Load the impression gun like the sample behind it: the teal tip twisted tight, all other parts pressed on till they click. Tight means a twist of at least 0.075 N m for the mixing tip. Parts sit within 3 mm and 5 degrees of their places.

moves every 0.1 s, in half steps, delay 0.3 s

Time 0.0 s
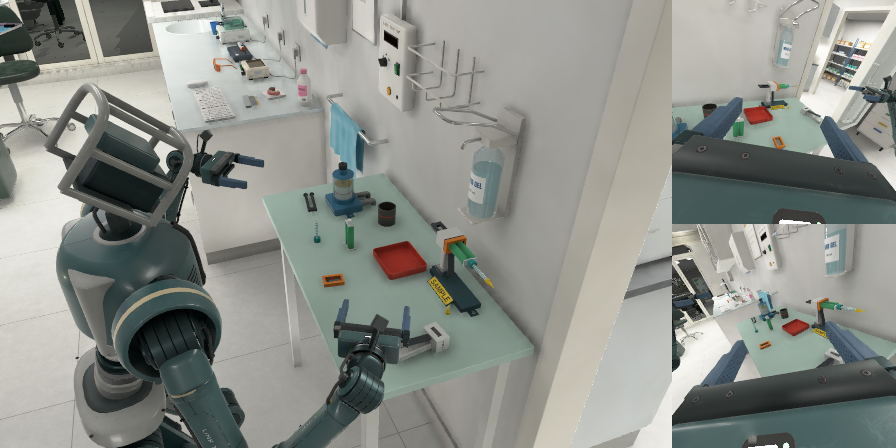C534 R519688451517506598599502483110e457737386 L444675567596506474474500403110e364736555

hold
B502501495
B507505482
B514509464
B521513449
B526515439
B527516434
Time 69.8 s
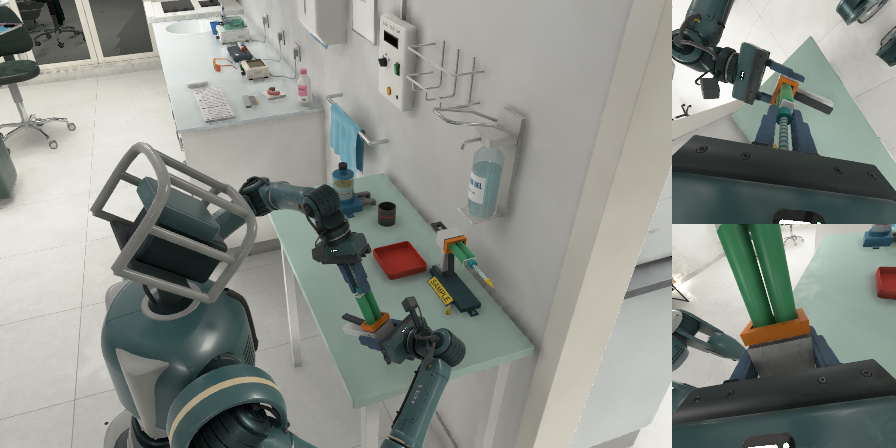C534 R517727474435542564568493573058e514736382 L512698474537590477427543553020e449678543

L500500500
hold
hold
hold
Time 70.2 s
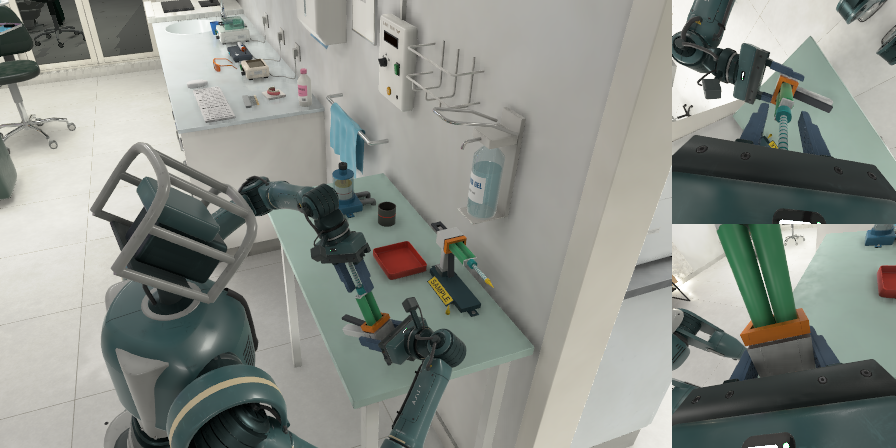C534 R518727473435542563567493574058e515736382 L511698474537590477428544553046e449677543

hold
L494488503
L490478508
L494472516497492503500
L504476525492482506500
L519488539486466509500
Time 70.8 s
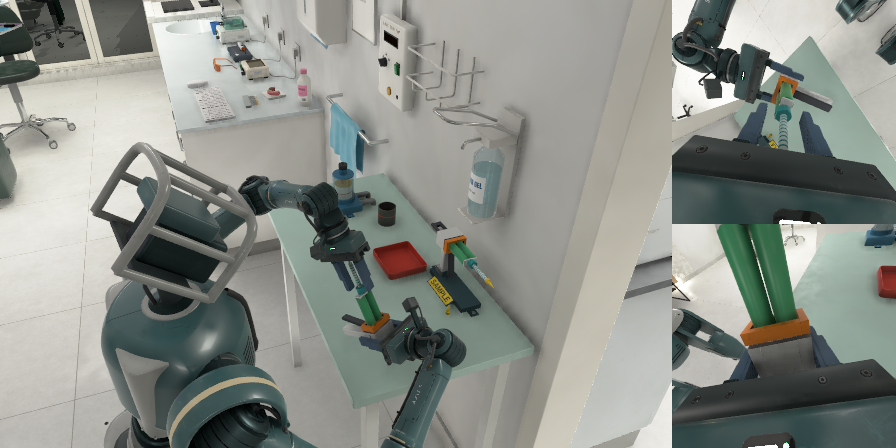C534 R518727473435542563567493574058e515736382 L511696474537590477428544553046e449677543

L531500552481452512476
L542516557482440514500e489498506
L548528557485434513500e500500500
L553536554488430510500
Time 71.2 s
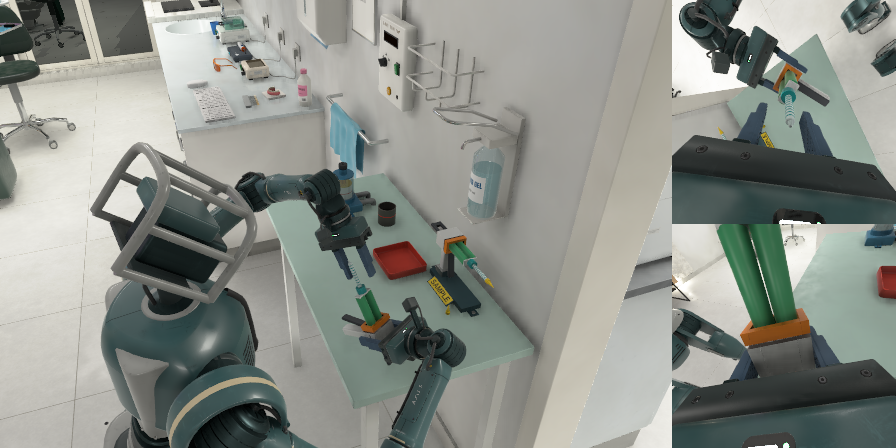C534 R518727473435542563567493574058e515736382 L513693481537590477417543536046e447675544

L556544551489426509500
L556550546492424506500
L556550540493422505500
L555552534494422500500
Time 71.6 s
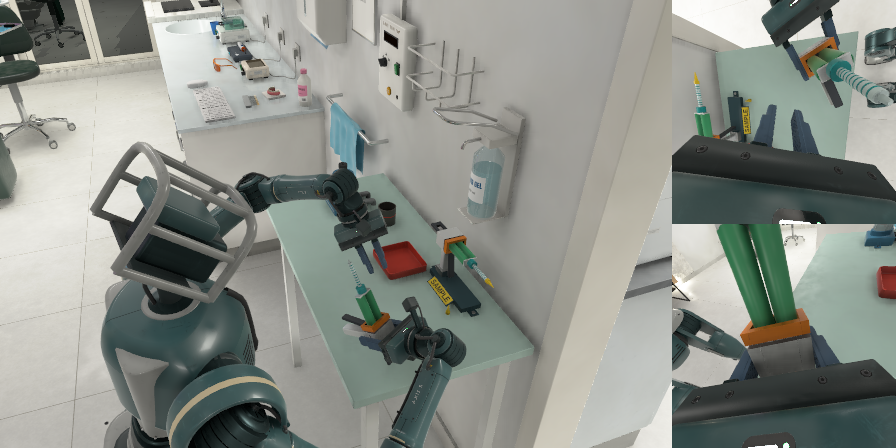C534 R518727473435542563567493574058e515736382 L524699493538591486408536487022e446676544

L554554530493424496500
L552554526494424492500
L552554520494424489500
L552552515494424483500
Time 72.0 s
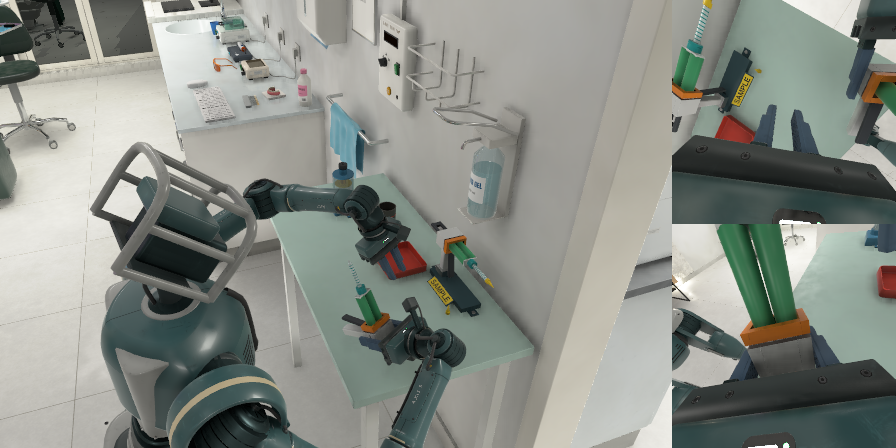C534 R518727473435542563567493574058e514736382 L536710501539592503430532437022e452678540

L552552512493424480500
L550552508490424478500
L551548503489426474500
L551546500487428472500
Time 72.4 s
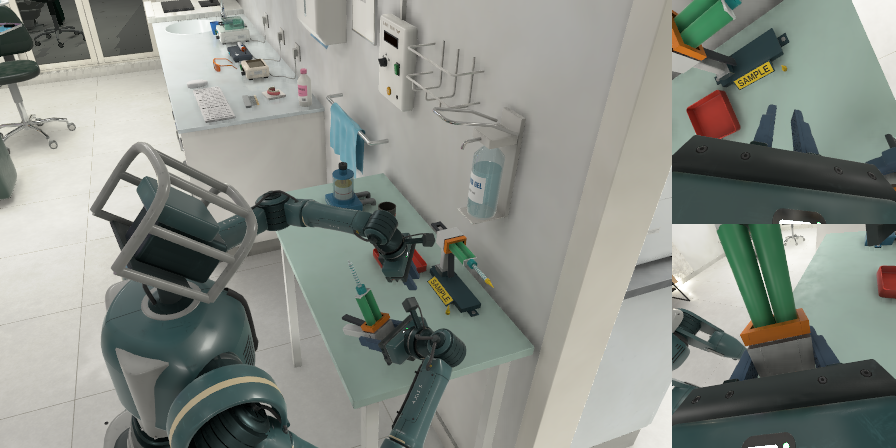C534 R518727473435542563567493574058e514736382 L547721505542588521478532408022e460683534

L550546499484430470500
L545542498480436471500
L540538498480446474500
L530530500484462482500
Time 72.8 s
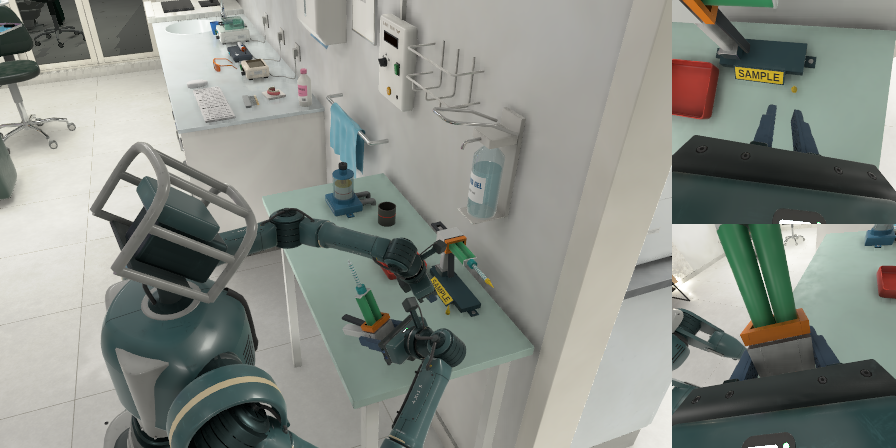C534 R518727473435542563567493574058e514736382 L558731506542583536534522409022e468690524

L521522503490478488500
L510512504495490493500
hold
hold
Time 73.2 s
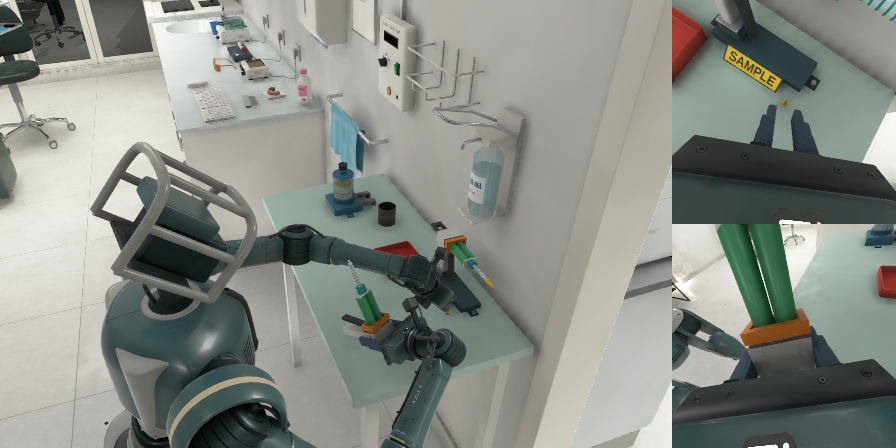C534 R518727473435542563567493574058e514736382 L566739506542582540566503425022e473695515

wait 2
L504506504
L509516508497500500500
L513528515
L518536519
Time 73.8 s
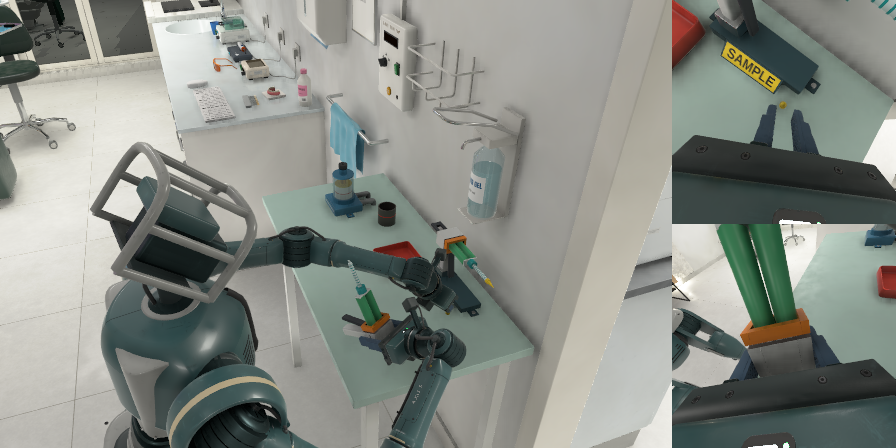C534 R518727473435542563567493574058e514736382 L567740506543581540568500427022e474696514

L516532518
L512520511
L504508504
hold
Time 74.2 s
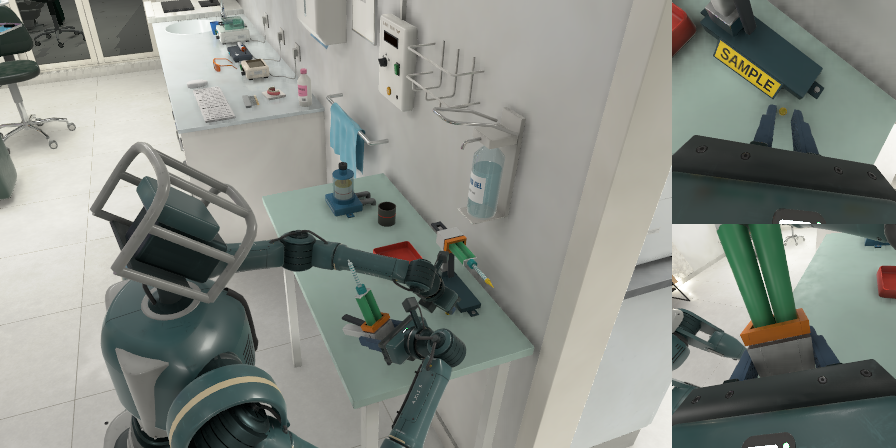C534 R518727473435542563567493574058e514736382 L570745509543582539568500427022e474698511

hold
L500500500500500500478
hold
hold
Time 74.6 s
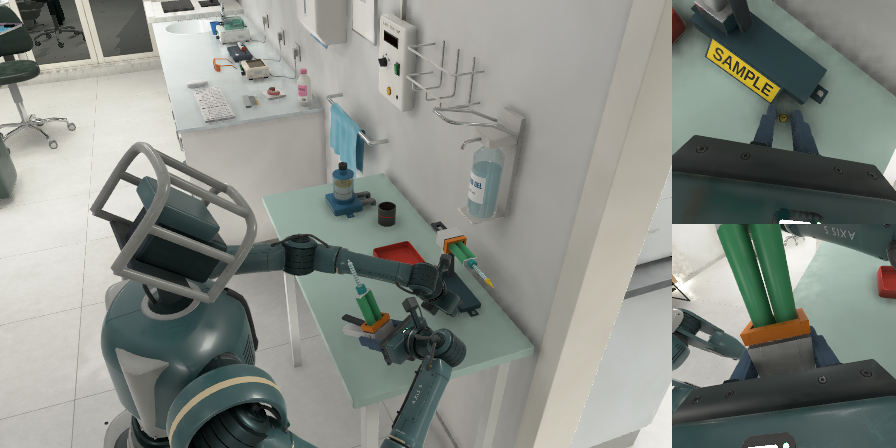C534 R518727473435542563567493574058e514736382 L571748511543582539568499427022e475699509

hold
hold
hold
L500486500
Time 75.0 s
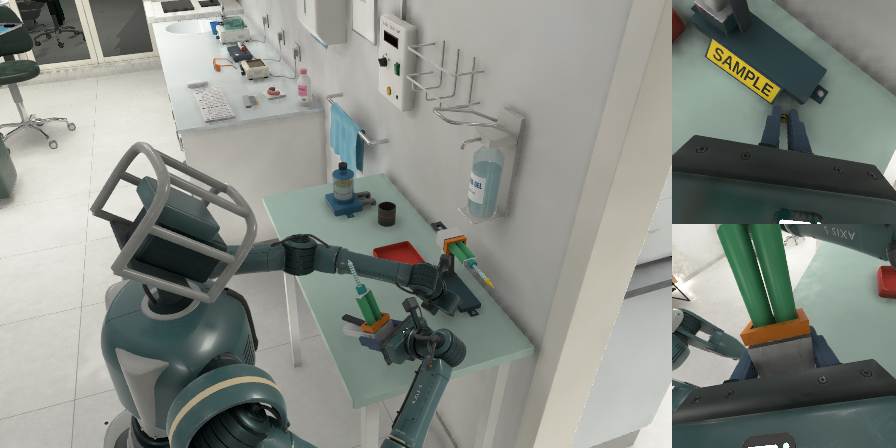C534 R518727473435542563567493574058e514736382 L571748511543582539568499427011e475699509

L499472499499502501500
L494452500497508503500
L487436499499516504500
L473420494496528507500
L458408489493540510500
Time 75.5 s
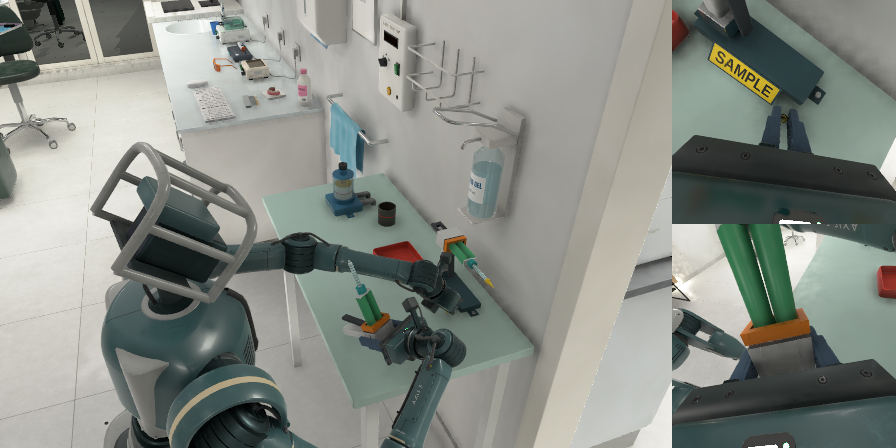C534 R518727473435542563567493574058e514736382 L571745511543582538567500426010e475698510

L448404485492548509500
L444406481492554506500
L442410477490556502500
L441412473490554499500
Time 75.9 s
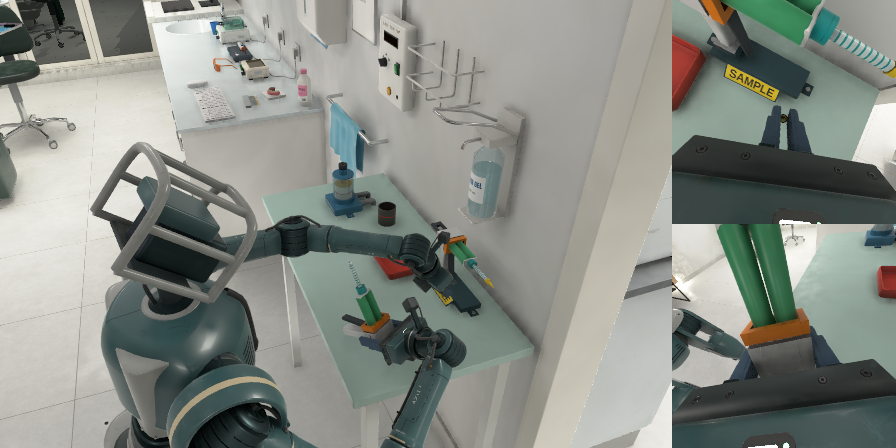C534 R518727473435542563567493574058e514736382 L566729509545585528552501414010e470691520

L438414470493554496500
L436416469493556493500
L435418468492556488500
L432420465492554485500
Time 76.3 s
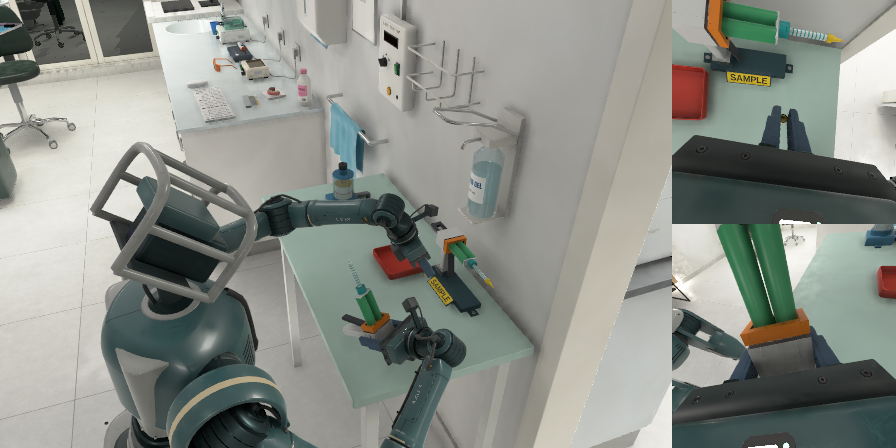C534 R518727473435542563567493574058e514736382 L553710505550587504515496401010e461685533

L430424464494554483500
L429428462495554479500
L426434462495552473500
L423438460493550469500
